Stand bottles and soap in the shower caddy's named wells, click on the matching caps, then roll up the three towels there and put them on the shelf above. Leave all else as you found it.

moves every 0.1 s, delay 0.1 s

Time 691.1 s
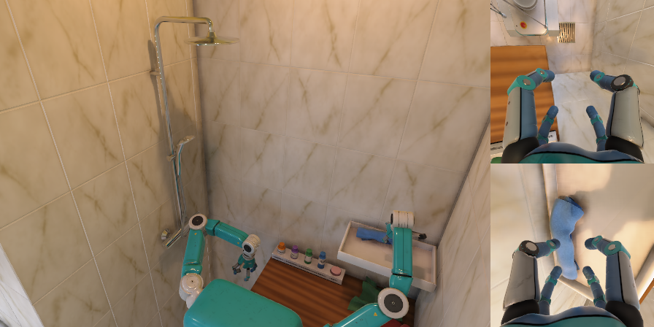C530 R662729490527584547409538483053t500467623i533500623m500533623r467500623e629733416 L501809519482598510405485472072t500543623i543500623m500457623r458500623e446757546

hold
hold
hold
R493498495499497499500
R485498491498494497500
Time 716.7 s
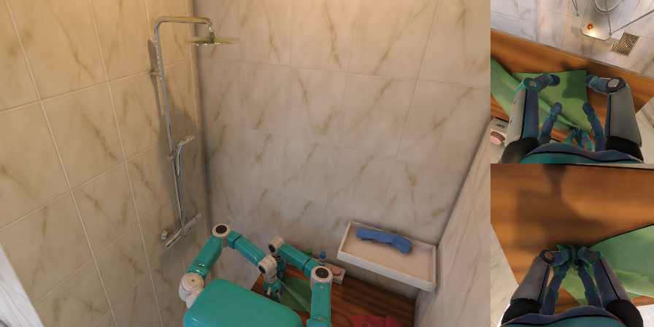C530 R551835534511599494527491404007t500490623i510500624m500511625r488500623e587779479 L539824492520598495416515449052t500533623i533500623m500467623r467500623e474770543

R500500500
hold
L500499499
L502501500500499502500
L504504500501498504500
L507507501502496507500
L510510501502495510500
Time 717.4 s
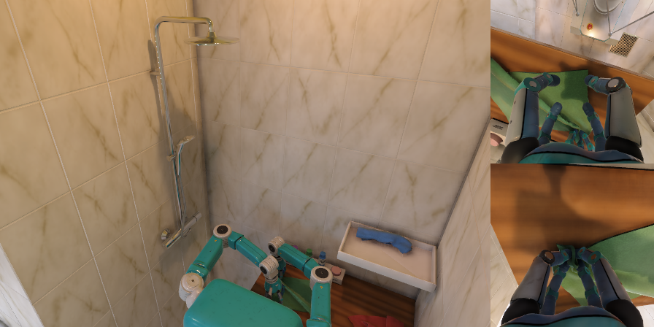C530 R551835534511599494527491404007t500490623i510500624m500511625r488500623e587779479 L540826493516599497416512447052t500533623i533500623m500467623r467500623e478770541

L511512501502495511500
L510512501502495510500
L507513501501496506500
L505513501500498503500
L502511500
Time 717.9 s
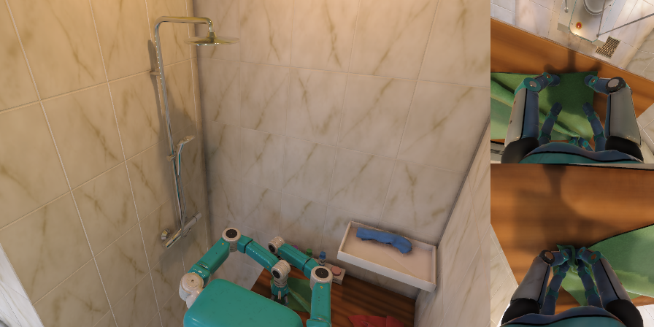C530 R551835534511599494527491404007t500490623i510500624m500511625r488500623e587779479 L545833493500600500420500440052t500533623i533500623m500467623r467500623e487773536

L501507499
L500503499
hold
hold
Lt500495500i495500500m500505500r504500500
hold
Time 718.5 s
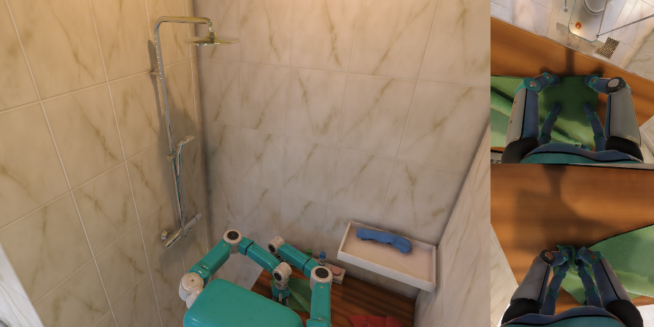C530 R551835534511599494527491404007t500490623i510500624m500511625r488500623e587779479 L545836494500600500420500440049t500531623i531500623m500469623r468500623e487774536

Lt500495500
Lt500495500i495500500m500505500r504500500
Lt500495500i495500500r504500500
Lt500495500m500504500
Lt500495500i495500500m500505500r504500500
